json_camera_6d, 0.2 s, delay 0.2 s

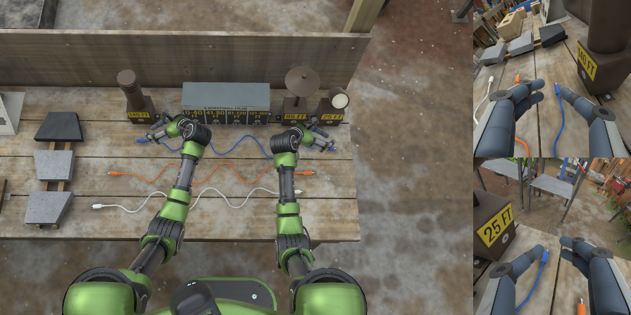R 331 -66 1513, 86 13 49, 25 74 -63, 24, tips 0 -21 146, 12 20 147, -12 20 147. L -309 -94 1518, -87 15 47, 22 -74 64, 23, tips 0 21 145, 12 -20 146, -12 -20 146. Base. Camera 1485, 1 -36 -93
{"right": {"position": [0.331, -0.066, 1.513], "rotation": [0.445, -0.664, -0.601, 0.246, 0.736, -0.631], "gripper": 0.024, "thumb": [0.000, -0.021, 0.146], "index": [0.012, 0.020, 0.147], "middle": [-0.012, 0.020, 0.147]}, "left": {"position": [-0.309, -0.094, 1.518], "rotation": [-0.442, -0.658, -0.609, 0.222, -0.739, 0.636], "gripper": 0.023, "thumb": [0.000, 0.021, 0.145], "index": [0.012, -0.020, 0.146], "middle": [-0.012, -0.020, 0.146]}, "base": [0.000, 0.000, 0.000]}

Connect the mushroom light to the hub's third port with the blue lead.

{"right": {"position": [0.330, -0.057, 1.536], "rotation": [0.444, -0.663, -0.602, 0.246, 0.736, -0.630], "gripper": 0.024, "thumb": [0.000, -0.020, 0.146], "index": [0.012, 0.020, 0.147], "middle": [-0.012, 0.020, 0.147]}, "left": {"position": [-0.309, -0.085, 1.541], "rotation": [-0.442, -0.658, -0.609, 0.222, -0.739, 0.636], "gripper": 0.024, "thumb": [0.000, 0.021, 0.145], "index": [0.012, -0.020, 0.146], "middle": [-0.012, -0.020, 0.146]}, "base": [0.000, 0.000, 0.000]}
